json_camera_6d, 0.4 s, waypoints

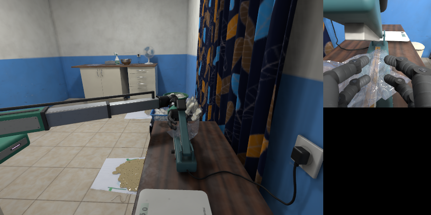R 89 90 817, 8 55 -83, -100 4 -6, 23, tips 18 -20 147, 18 19 147, -18 19 147, -18 -20 147. Camera 458, -2 -94 -33
{"arm": {"position": [0.089, 0.090, 0.817], "rotation": [0.003, -0.833, -0.553, -0.997, 0.039, -0.064], "gripper": 0.023, "thumb": [0.018, -0.020, 0.147], "index": [0.018, 0.019, 0.147], "middle": [-0.018, 0.019, 0.147], "ring": [-0.018, -0.020, 0.147]}}

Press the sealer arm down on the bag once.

{"arm": {"position": [0.100, 0.019, 0.896], "rotation": [-0.010, -0.915, -0.404, -0.990, 0.065, -0.123], "gripper": 0.024, "thumb": [0.018, -0.019, 0.146], "index": [0.018, 0.020, 0.147], "middle": [-0.018, 0.020, 0.147], "ring": [-0.018, -0.020, 0.147]}}
